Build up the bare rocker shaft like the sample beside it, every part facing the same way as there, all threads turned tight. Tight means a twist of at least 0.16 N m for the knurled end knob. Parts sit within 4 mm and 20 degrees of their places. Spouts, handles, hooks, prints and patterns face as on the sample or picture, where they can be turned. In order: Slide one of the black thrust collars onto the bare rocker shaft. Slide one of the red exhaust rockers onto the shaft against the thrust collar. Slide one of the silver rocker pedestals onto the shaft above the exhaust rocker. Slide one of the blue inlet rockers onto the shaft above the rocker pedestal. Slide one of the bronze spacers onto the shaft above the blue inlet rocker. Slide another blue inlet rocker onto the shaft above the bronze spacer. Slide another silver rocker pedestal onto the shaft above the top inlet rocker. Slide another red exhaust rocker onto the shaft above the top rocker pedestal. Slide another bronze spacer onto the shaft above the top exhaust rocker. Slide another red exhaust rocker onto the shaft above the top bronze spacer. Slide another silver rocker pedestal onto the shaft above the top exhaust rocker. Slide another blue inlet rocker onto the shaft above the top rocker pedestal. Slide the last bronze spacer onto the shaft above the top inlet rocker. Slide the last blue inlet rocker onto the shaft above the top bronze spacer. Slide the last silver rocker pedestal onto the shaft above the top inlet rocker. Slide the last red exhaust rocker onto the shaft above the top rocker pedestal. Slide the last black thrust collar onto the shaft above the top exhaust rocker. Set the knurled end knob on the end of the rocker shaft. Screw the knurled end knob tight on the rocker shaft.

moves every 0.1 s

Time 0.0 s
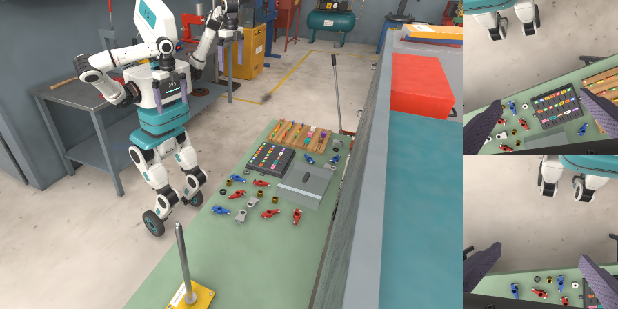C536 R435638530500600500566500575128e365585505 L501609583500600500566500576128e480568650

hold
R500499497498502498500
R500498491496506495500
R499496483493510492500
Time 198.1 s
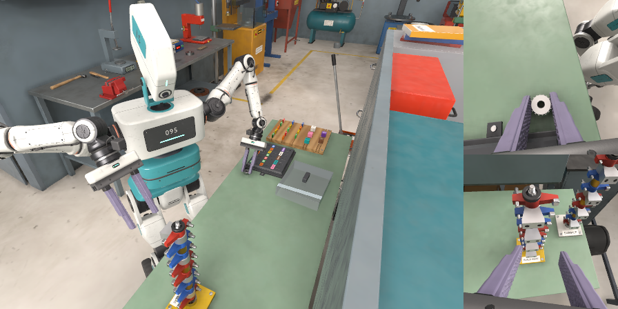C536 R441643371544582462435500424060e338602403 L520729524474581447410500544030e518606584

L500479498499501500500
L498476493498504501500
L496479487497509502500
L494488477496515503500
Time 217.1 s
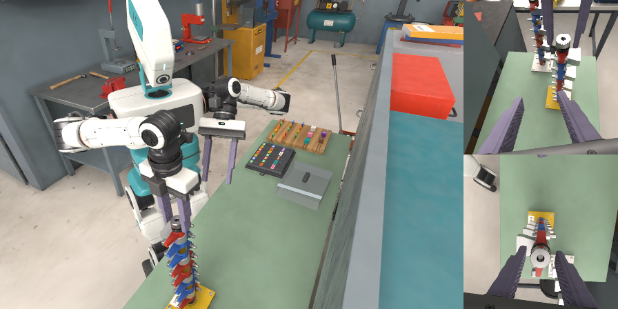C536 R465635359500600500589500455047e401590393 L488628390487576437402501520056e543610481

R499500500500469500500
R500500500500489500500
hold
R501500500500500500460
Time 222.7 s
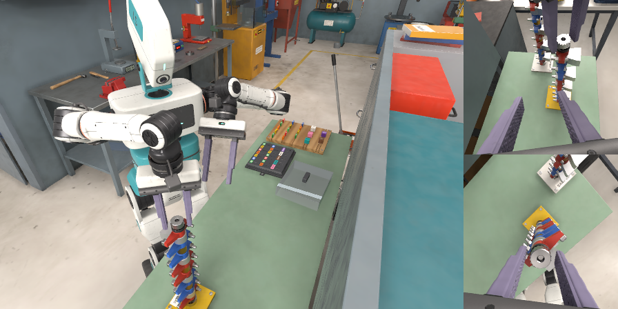C536 R465635360500600500404500472047e401585396 L488628390487576437402501520056e543610481

R500500500500447500500e500502499
R500500500500447500500
R500500500500447500500
R500500500500447500500
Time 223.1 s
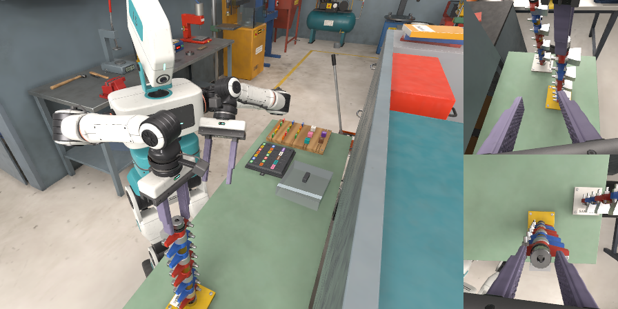C536 R465635360500600500453500412047e401587395 L488628390487576437402501520056e543610481

R500500500500447500500
R500500500500447500500
R500500500500447500500
R500500500500447500500
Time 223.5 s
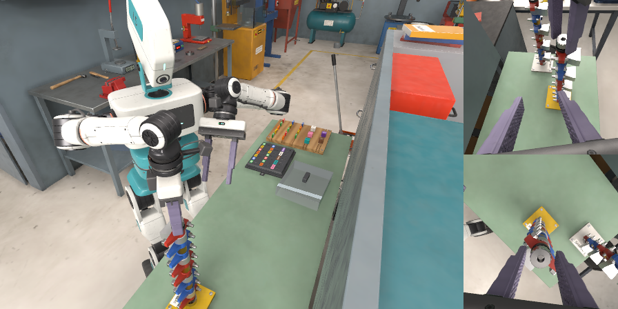C536 R465635360500600500530500405047e401589394 L488628390487576437402501520056e543610481

R500501500500447500500
R500501500500447500500e500501500
R500500500500447500500
R500499500500450500500
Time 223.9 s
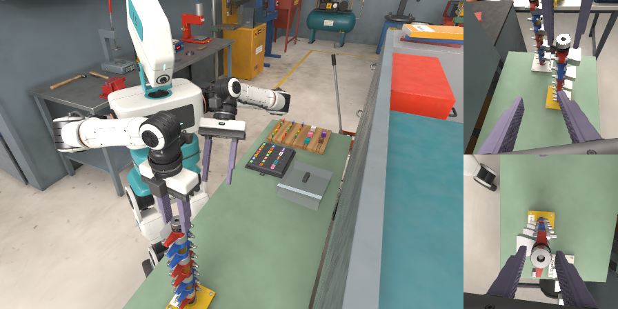C536 R465636359500600500589500455047e401590393 L488628390487576437402501520056e543611481

R500500500500469500500
R500500500500489500500
hold
R500500500500500500460
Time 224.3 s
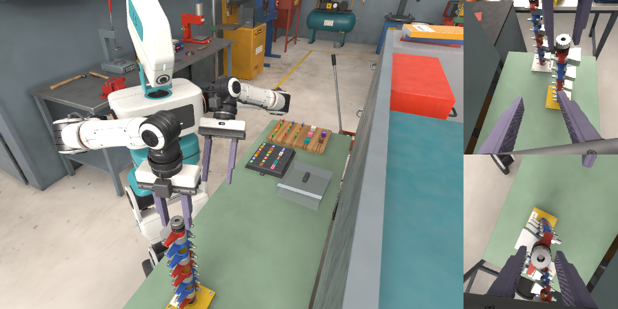C536 R465635360500600500598500482047e401591393 L488628390487576437402501520056e543611481

R500500500500500500460
R500500500500500500460
hold
R500500500500501500470
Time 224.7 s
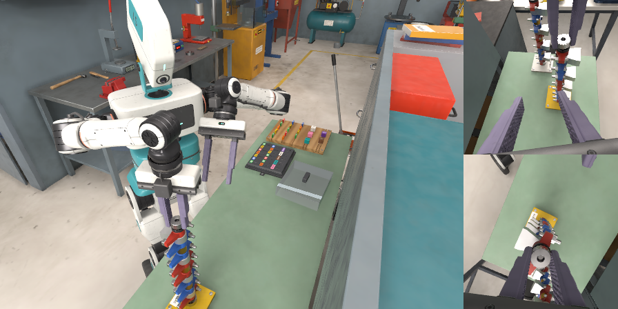C536 R465635359500600500598500482029e401591393 L488628390487576437402501520056e543611481

hold
R500500500500500500500
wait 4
R500500500500522500500
R500500500500544500500
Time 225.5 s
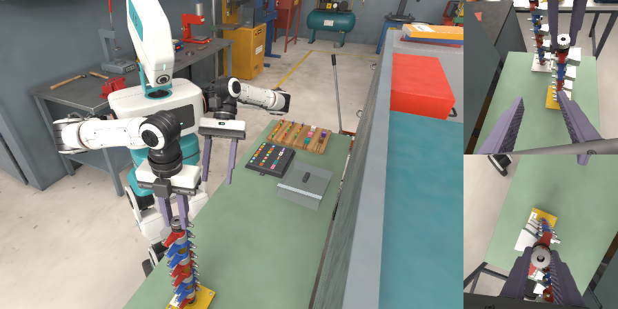C536 R465635359500600500595500469029e401590393 L488628390487576437402501520056e543611481

R500500500500552500500
R500500500500553500500
R500500500500554500500
R500500500500553500500e501494503
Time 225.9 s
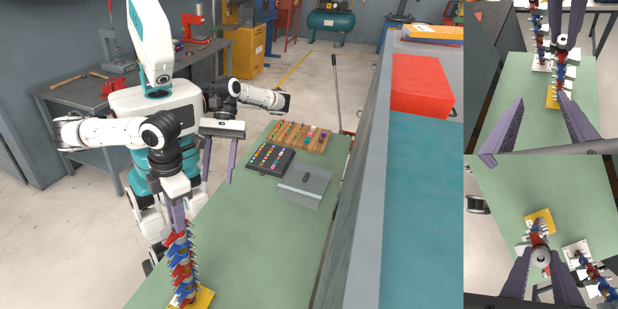C536 R465635360500600500545500410029e401589393 L488628390487576437402501520056e543611481

R500500500500553500500
R500500500500553500500
R500500500500553500500
R500500500500554500500
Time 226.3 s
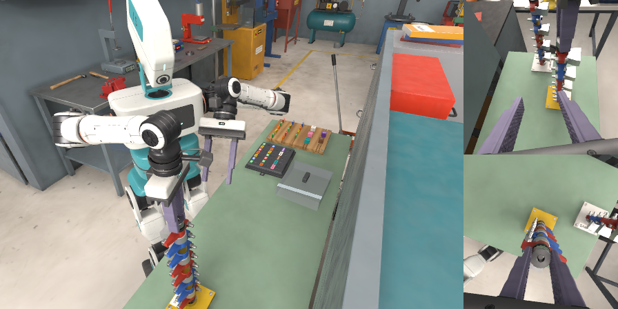C536 R465636360500600500467500405029e401587395 L488628390487576437402501520056e543611481

R500500500500554500500
R500500500500553500500e501494504
R500500499500553500500
R500500499500553500500
